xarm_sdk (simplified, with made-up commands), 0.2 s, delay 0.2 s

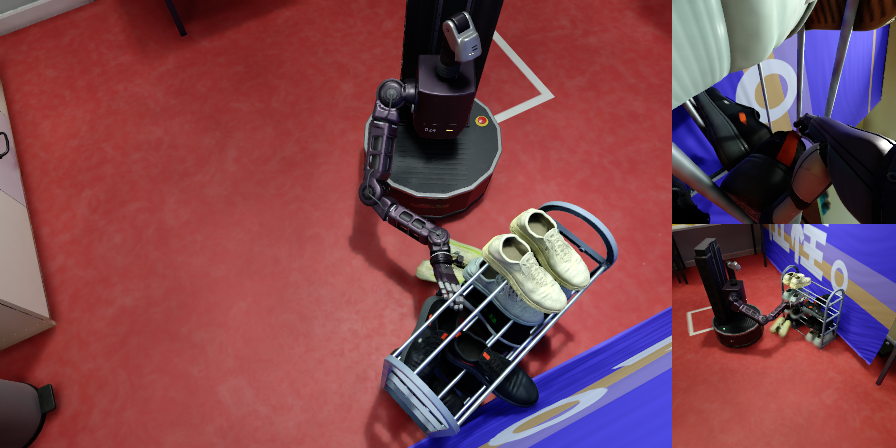R 702 18 426, 90 -13 -42, 44 32 84, 81, tips 13 -31 89, 18 110 89, 3 111 91, -10 111 88, -26 106 69. Base. Camera 1071 -171 1743, -42 -10 -90, -8 99 -7
arm.set_servo_cartesian([701.6, 18.1, 426.4, 116.8, 20.1, 91.4])
arm.set_gripper_position(850)
arm.move_thumb(12.5, -31.1, 88.5)
arm.move_index(17.7, 109.7, 89.3)
arm.move_middle(3.3, 110.6, 90.8)
arm.move_ring(-10.4, 110.6, 87.7)
arm.move_little(-25.9, 105.5, 69.4)
base.move(0.0, 0.0, 0.0)

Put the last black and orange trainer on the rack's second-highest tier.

arm.set_servo_cartesian([702.8, 18.1, 425.9, 116.8, 20.1, 91.4])
arm.move_thumb(12.5, -28.1, 91.5)
arm.move_index(17.6, 104.2, 93.8)
arm.move_middle(3.3, 104.6, 95.3)
arm.move_ring(-10.4, 105.1, 92.2)
arm.move_little(-24.8, 100.5, 74.9)
base.move(0.1, -0.1, 0.0)
